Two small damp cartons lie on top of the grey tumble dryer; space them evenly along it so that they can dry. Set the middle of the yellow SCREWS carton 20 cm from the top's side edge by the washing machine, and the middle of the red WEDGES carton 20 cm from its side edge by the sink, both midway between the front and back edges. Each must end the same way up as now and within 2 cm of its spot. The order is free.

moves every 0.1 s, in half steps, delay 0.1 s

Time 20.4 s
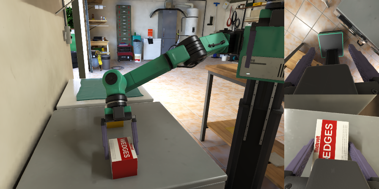C520 R489586361513582444403500477074e549514419 L588522371500600500415500552080e661473360

R506496501500500500497
hold
R504496502500500500497
hold
hold
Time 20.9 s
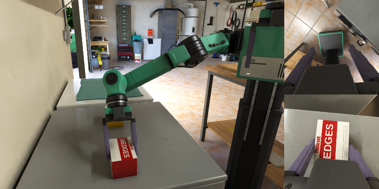C520 R489586361513582444403500477070e549514418 L588522371500600500415500552080e661473360

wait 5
R503472508
R501450520
R496448546
R493464572
R489486587500498500500
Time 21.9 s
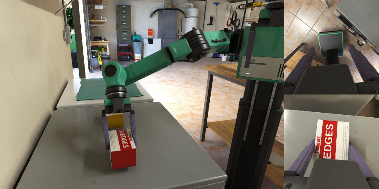C520 R488579366513582444403500477069e551508416 L588522371501600500415500552080e661473360

R487506585
R490524559
R498532530
R503522508
R504504502
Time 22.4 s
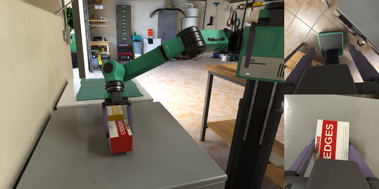C520 R485581383513582444403500477069e548507419 L588522371501600500415500552080e661473360

hold
hold
R504502502
R502508500
R502510500
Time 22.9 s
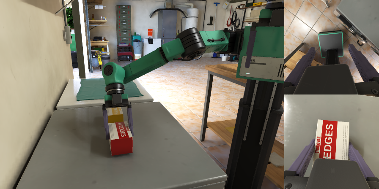C520 R485584383514582444403500477069e547508420 L588522371500600500415500552080e661473360

R504506501500500502510
R504502501
R506498501500500500500
hold
hold
